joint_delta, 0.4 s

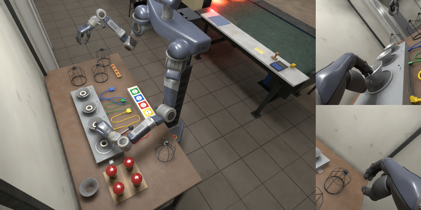R joints 78 38 -32 107 60 -87 -25, 452 -428 278, 34 5 -94, 93 14 34, 20, tips 15 29 124, 24 65 126, 7 64 125, -10 40 66, -21 39 59. L joints 44 35 -40 51 105 -78 -98, 561 183 91, 29 -63 -72, -30 66 -69, 0, tips 15 -38 123, 24 -52 125, 6 -53 125, -10 -43 56, -22 -42 51. Torso joints 628. Base. Camera 610 877 1117, -34 -52 -78, -88 48 6

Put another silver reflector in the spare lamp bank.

R500500500500500500500501t501500500i500500500m500500500r500500499l500500500 L497499502491501500491500t501491497i499504498m499506497r500500500l501501501
